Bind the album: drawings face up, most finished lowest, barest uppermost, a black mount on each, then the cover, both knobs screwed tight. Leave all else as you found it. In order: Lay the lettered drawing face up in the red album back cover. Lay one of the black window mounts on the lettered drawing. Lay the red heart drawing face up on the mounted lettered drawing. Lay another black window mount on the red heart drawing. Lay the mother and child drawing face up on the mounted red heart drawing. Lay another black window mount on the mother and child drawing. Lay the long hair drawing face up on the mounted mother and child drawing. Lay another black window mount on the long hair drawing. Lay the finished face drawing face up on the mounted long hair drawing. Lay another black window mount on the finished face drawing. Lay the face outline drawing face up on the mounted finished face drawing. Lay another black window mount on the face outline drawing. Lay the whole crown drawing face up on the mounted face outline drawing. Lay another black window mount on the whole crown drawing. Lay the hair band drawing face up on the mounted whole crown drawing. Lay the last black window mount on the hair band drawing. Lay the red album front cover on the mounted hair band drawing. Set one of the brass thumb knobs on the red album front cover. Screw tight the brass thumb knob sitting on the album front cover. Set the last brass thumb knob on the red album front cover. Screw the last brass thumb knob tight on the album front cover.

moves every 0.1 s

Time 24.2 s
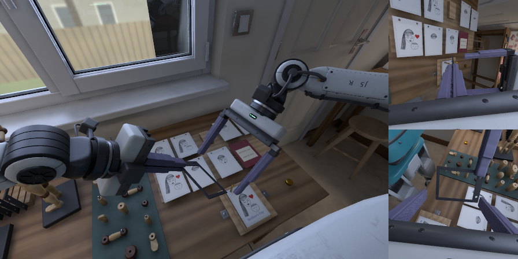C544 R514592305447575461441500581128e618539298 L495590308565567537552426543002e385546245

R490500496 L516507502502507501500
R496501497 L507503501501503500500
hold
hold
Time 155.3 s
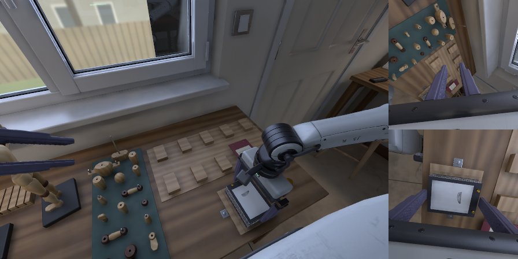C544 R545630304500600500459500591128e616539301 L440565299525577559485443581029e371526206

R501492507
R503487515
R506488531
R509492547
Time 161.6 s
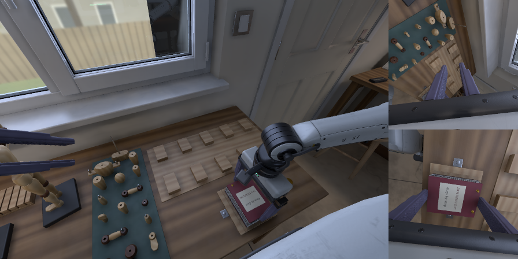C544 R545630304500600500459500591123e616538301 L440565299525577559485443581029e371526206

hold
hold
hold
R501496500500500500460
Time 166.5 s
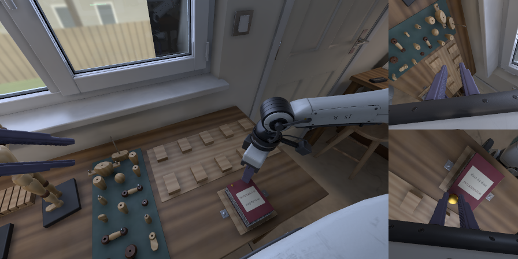C544 R546625320500600500442500419024e616536301 L440565299525577559485443581029e371526206

R500502500500489500500
hold
hold
R500500500500500500500
hold
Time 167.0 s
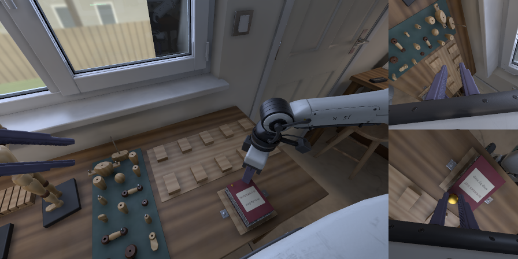C544 R546625320500600500447500415024e616536301 L440565299525577559485443581029e371526206

R500501500
R500502500
R500503499
R500504499
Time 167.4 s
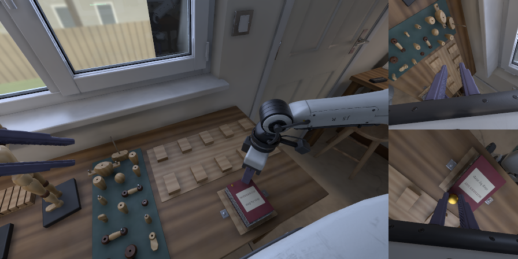C544 R546626319500600500447500415024e615537302 L440565299525577559485443581029e371526206

R500504500
R500503500
R500502500
hold
hold
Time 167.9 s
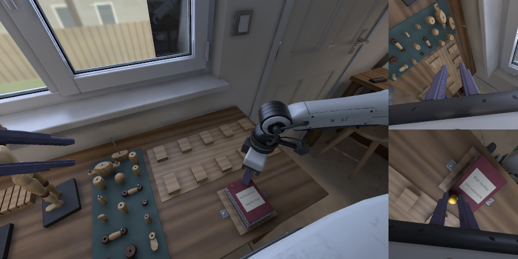C544 R546627320500600500447500415024e615537302 L440565299525577559485443581029e371526206

R500502500500525500500
R500502500500549500500
R500502500500558500500e500501501
R500502500500560500500
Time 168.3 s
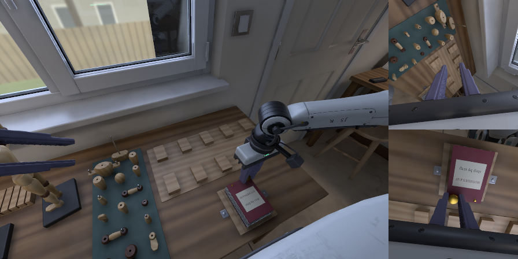C544 R546627320500600500405500468024e615538302 L440565299525577559485443581029e371526206

R500503500500560500500
R500503500500560500500
R500502500500560501500e501500500
R500502500500560501500
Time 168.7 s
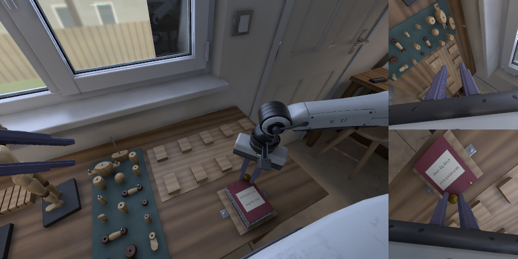C544 R546627320500600500416500554024e615538302 L440565299525577559485443581029e371526206

R500503500500560500500
R500503500500560500500
R500502500500560501500
R500503500500560501500e502500499
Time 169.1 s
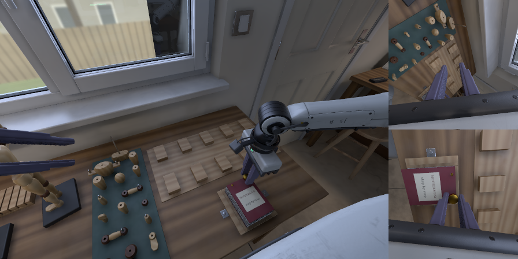C544 R546627320500600500489500599024e615539302 L440565299525577559485443581029e371526206

R500503500500560500500
R501503500500560500500
R501503499500560501500
R500503499500560500500e500500501
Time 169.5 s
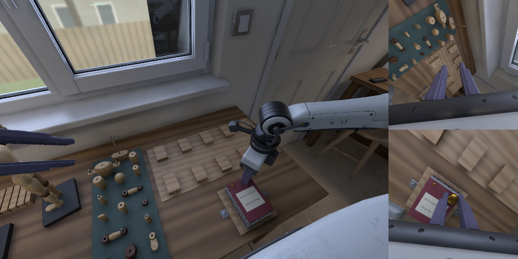C544 R546627320500600501562500578024e616540301 L440565299525577559485443581029e371526206

R500503499499560500500
R500503499499559500500
R500503499499560500500
R500503499500560500500
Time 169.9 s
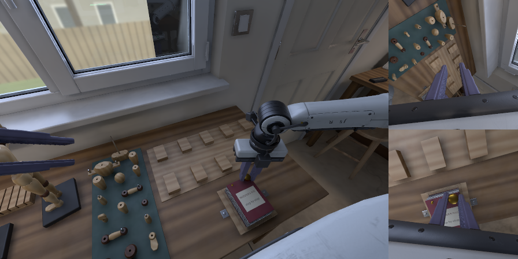C544 R546627320500600500599500490024e615540301 L440565299525577559485443581029e371526206

R500503499500560500500e499500501
R500503499500560501500
R500503499499560501500
R500503499499558500510
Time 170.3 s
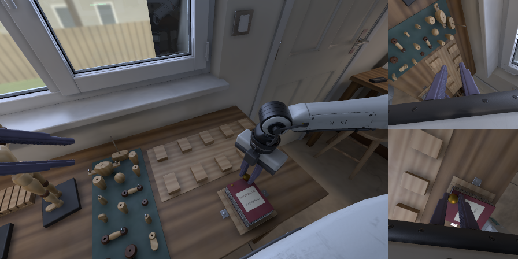C544 R546627320500600500555500416024e616540301 L440565299525577559485443581029e371526206

R500502499499548500509
R500502499500536500500
R500502500500520500500e498498502
hold
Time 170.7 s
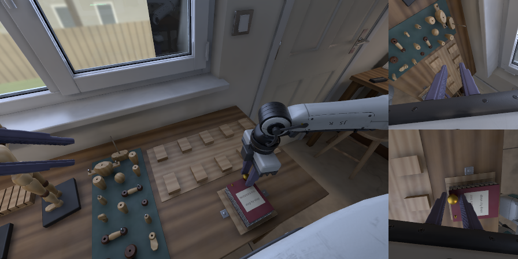C544 R546628320500600500514500401033e616540301 L440565299525577559485443581029e371526206

hold
hold
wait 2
R500500499500476500500
R500500499500451500500
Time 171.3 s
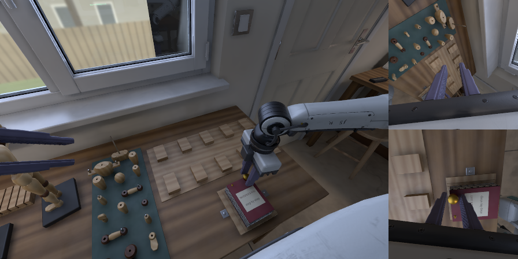C544 R546628320500600500519500402033e616540301 L440564299525577559485443581029e371526206

R500500500500442500500
R500500501500441500500
R500500500500441500500e498496502
R500500500500441500500
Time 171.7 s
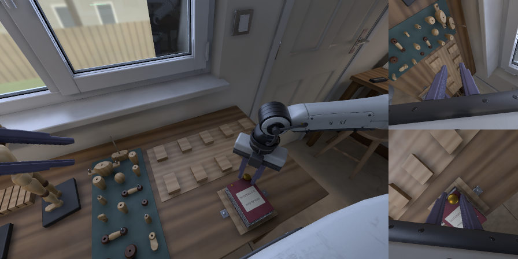C544 R546628319500600500592500461033e615540301 L440565299525577559485443581029e371526206

R500500500500441500500
R500501500500441500500
R500500500500441500500
R500500500500441500500e501498500
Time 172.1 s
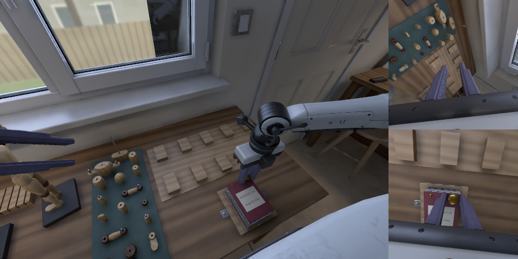C544 R546628319500600500588500547033e615540302 L440565299525577559485443581029e371526206

R500500500500441500500
R500500500500441500500
R500500500500441500500e501498500
R500500500500441500500
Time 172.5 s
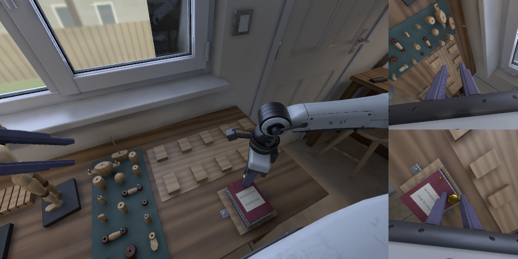C544 R546628319500600500519500598033e615539302 L440565299525577559485443581029e371526206

R500500500500441500500
R500500500500441500500e499498501
R500500500500441500500
R500500500500441500500
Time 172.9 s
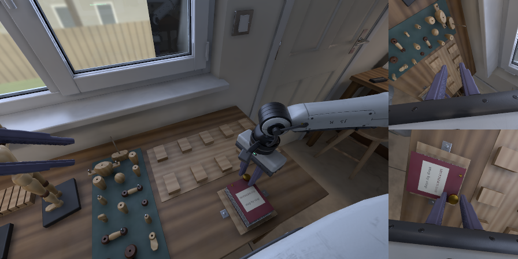C544 R546628319500600500436500577033e615538302 L440565299525577559485443581029e371526206

R501500500500441500500e499497502
R500500500500441500500
R500500500500441500500
R500500500500441499500
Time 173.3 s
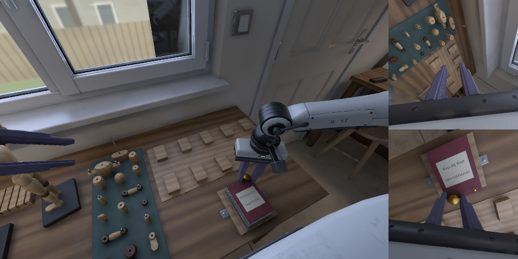C544 R546628319500600500400500499033e615538302 L440565299525577559485443581029e371526206

R500500500500441499500
R500500500500443500481e499498502
R500500500500452500500
R500500500500465500500
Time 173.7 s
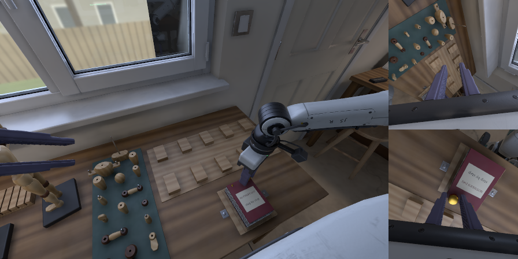C544 R546628319500600500433500426033e615537302 L440565299525577559485443581029e371526206

R500500500500481500500
R500500500500493500500
hold
hold
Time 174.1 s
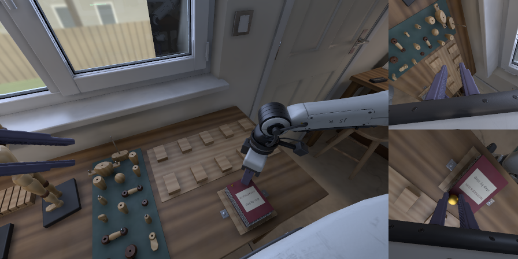C544 R546628319500600500447500415024e615537302 L440565299525577559485443581029e371526206

hold
hold
R500500500500525500500
R500500500500550500500e500500501
R500500500500558500500
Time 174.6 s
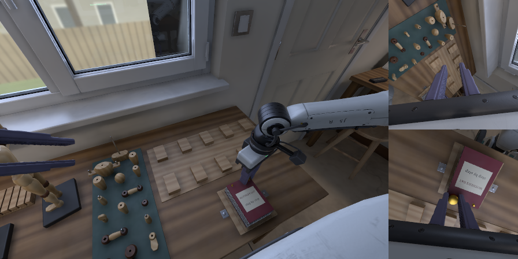C544 R546628319500600500414500449024e615538302 L440565299525577559485443581029e371526206

R500500500500559500500
R500500500500559500500
R500500500500559500500e501500500
R500500500500559500500
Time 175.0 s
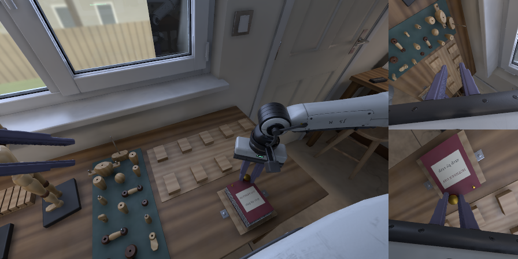C544 R546628319500600500406500534024e615538302 L440565299525577559485443581029e371526206

R500500500500559500500
R500500500500559500500
R501500500500559500500e501499500
R501500500500559500500
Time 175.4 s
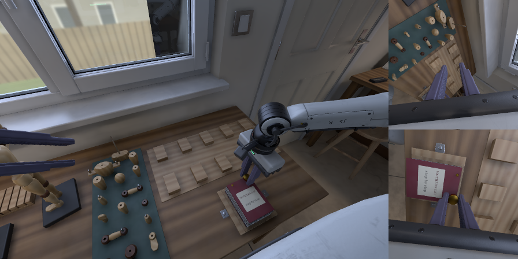C544 R546628319500600500467500595024e615539302 L440565299525577559485443581029e371526206

R500500500500560500500
R500500500500560500500
R500500499500559500500
R500500499500559500500e501499500
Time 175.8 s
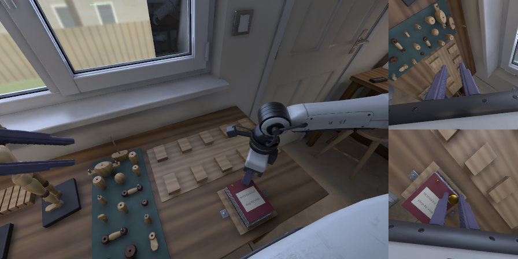C544 R546628320500600500544500590024e615540301 L440565299525577559485443581029e371526206

R500500499500559500500
R500500499500559500500
R500500499500559500500
R500501499500559500500e499500501
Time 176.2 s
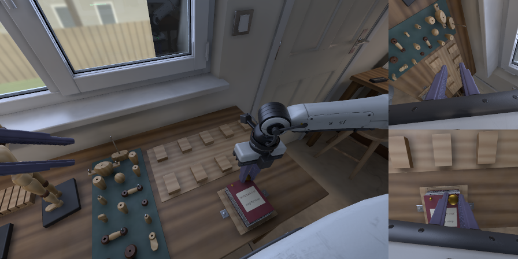C544 R546628320500600500599500512024e615540301 L440565299525577559485443581029e371526206

R500501499500559500500
R500500499500559500500
R500500499500559501500
R500501499500559501500
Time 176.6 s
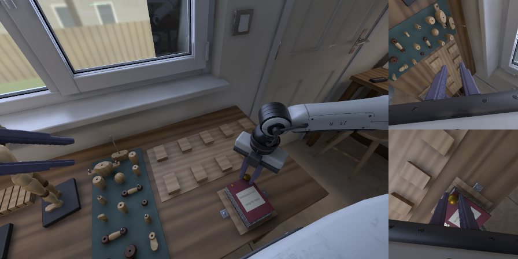C544 R546628320500600500571500430024e616540301 L440565299525577559485443581029e371526206

R500501499499557500510e499500501
R499500499499548500509
R499500499500535500500
R500500500500519500500
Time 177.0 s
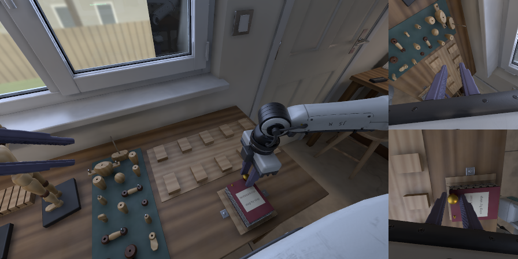C544 R546628319500600500516500401033e616541301 L440565299525577559485443581029e371526206

hold
R500500501500501500500
hold
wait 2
R500500500500475500500
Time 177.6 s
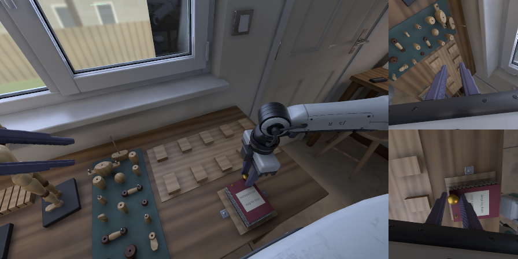C544 R546628320500600500514500401033e616541301 L440565299525577559485443581029e371526206

R500500500500450500500
R500500500500442500500e500496501
R500500500500441500500
R500500500500441500500
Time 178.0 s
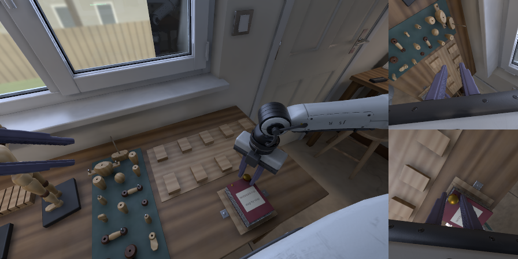C544 R546628320500600500581500441033e615540301 L440565299525577559485443581029e371526206

R500500500500441500500
R500500500500441500500
R500500500500441500500e500496501
R500500500500441500500
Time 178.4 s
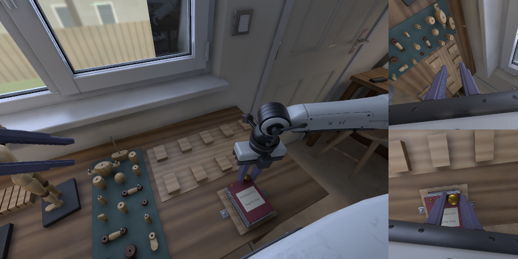C544 R546628319500600500597500526033e615540302 L440565299525577559485443581029e371526206

R500500500500441500500
R500500500500441500500
R500500500500441500500
R500500500500441500500e500496501
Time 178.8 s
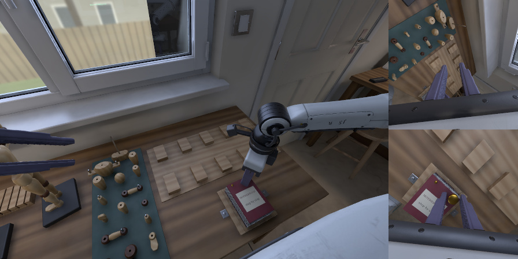C544 R546628319500600500540500591033e615540302 L440565299525577559485443581029e371526206

R500500500500441500500
R500500500500441500500
R500500500500441500500
R500500500500441500500
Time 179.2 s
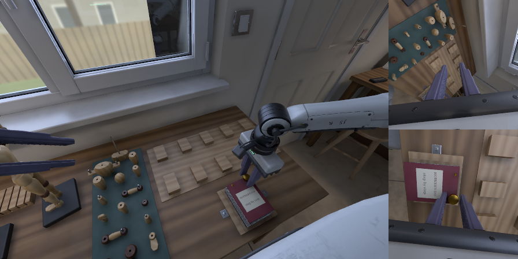C544 R546628319500600500454500589033e615539302 L440565299525577559485443581029e371526206

R500500500500441500500e499496502
R500500500500441500500
R500500500500441500500
R500500500500441499500
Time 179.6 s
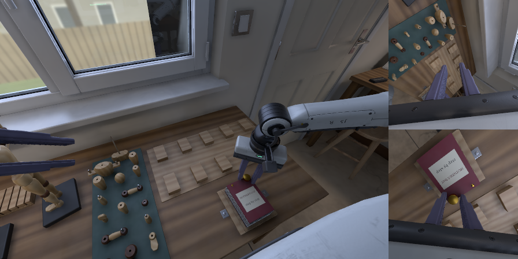C544 R546629319500600500402500521033e615538302 L440565299525577559485443581029e371526206

R500500500500441499500
R500500500500441500500e500497501
R500500500500443500481
R500500500500452500500
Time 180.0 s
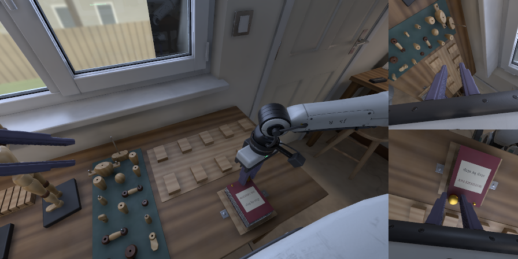C544 R546629319500600500422500438033e615538302 L440565299525577559485443581029e371526206

R500500500500465500500
R500500500500481500500
hold
R500500500500499500500
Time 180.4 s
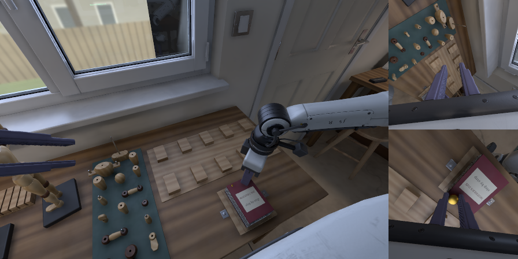C544 R546629319500600500446500416023e615538302 L440565299525577559485443581029e371526206

hold
hold
hold
R500500500500525500500
R500500500500550500500e500500501
